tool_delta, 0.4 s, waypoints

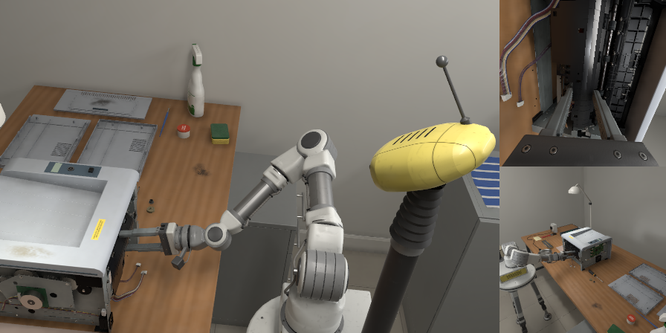R -236 1054 1040, -98 21 7, -21 -98 2, 39. Camera 1180, 5 60 80, 100 -8 0

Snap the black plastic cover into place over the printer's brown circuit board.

R500499499501501500510
